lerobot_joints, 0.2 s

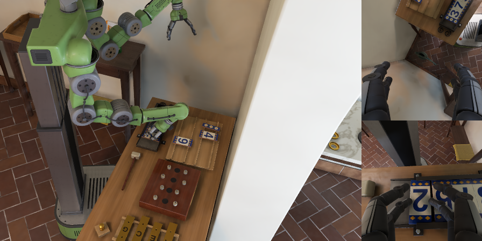R joints -16 -9 65 27 145 145 75, 359 -24 847, -55 22 -81, 39 92 -2, 48, tips 18 -32 146, 18 32 147, -18 22 146, -18 -29 147. L joints 33 23 85 12 131 153 94, 548 427 1162, 19 -17 -97, -98 -9 -18, 126, tips 18 74 147, 18 -74 147, -18 -74 147, -18 74 147. Torso joints 770. Base. Camera 268 -1269 2209, 14 69 -71, 99 -11 8
{"right_j1.pos": -15.9, "right_j2.pos": -9.2, "right_j3.pos": 64.7, "right_j4.pos": 27.4, "right_j5.pos": 145.2, "right_j6.pos": 144.6, "right_j7.pos": 74.9, "right_grip.pos": 38, "right_thumb_x.pos": 18.4, "right_thumb_y.pos": -32.0, "right_thumb_z.pos": 146.4, "right_index_x.pos": 18.4, "right_index_y.pos": 32.1, "right_index_z.pos": 146.8, "right_middle_x.pos": -18.4, "right_middle_y.pos": 22.1, "right_middle_z.pos": 145.8, "right_ring_x.pos": -18.4, "right_ring_y.pos": -29.3, "right_ring_z.pos": 146.8, "left_j1.pos": 32.9, "left_j2.pos": 22.8, "left_j3.pos": 84.9, "left_j4.pos": 11.9, "left_j5.pos": 131.2, "left_j6.pos": 153.2, "left_j7.pos": 93.8, "left_grip.pos": 100, "left_thumb_x.pos": 18.4, "left_thumb_y.pos": 74.0, "left_thumb_z.pos": 146.6, "left_index_x.pos": 18.4, "left_index_y.pos": -74.1, "left_index_z.pos": 146.5, "left_middle_x.pos": -18.4, "left_middle_y.pos": -74.1, "left_middle_z.pos": 146.5, "left_ring_x.pos": -18.4, "left_ring_y.pos": 74.1, "left_ring_z.pos": 146.5, "t1.pos": 770.3, "forward.pos": 0.0, "left.pos": 0.0, "turn_left.pos": 0.0}

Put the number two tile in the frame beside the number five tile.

{"right_j1.pos": -15.8, "right_j2.pos": -8.9, "right_j3.pos": 64.2, "right_j4.pos": 27.6, "right_j5.pos": 145.7, "right_j6.pos": 144.1, "right_j7.pos": 75.0, "right_grip.pos": 38, "right_thumb_x.pos": 18.4, "right_thumb_y.pos": -32.2, "right_thumb_z.pos": 146.4, "right_index_x.pos": 18.4, "right_index_y.pos": 32.2, "right_index_z.pos": 146.1, "right_middle_x.pos": -18.4, "right_middle_y.pos": 6.8, "right_middle_z.pos": 140.6, "right_ring_x.pos": -18.4, "right_ring_y.pos": -4.6, "right_ring_z.pos": 138.8, "left_j1.pos": 32.9, "left_j2.pos": 23.0, "left_j3.pos": 84.7, "left_j4.pos": 11.9, "left_j5.pos": 131.2, "left_j6.pos": 153.2, "left_j7.pos": 93.9, "left_grip.pos": 100, "left_thumb_x.pos": 18.4, "left_thumb_y.pos": 74.0, "left_thumb_z.pos": 146.6, "left_index_x.pos": 18.4, "left_index_y.pos": -74.1, "left_index_z.pos": 146.5, "left_middle_x.pos": -18.4, "left_middle_y.pos": -74.1, "left_middle_z.pos": 146.5, "left_ring_x.pos": -18.4, "left_ring_y.pos": 74.1, "left_ring_z.pos": 146.5, "t1.pos": 770.2, "forward.pos": -0.1, "left.pos": -0.1, "turn_left.pos": 0.0}
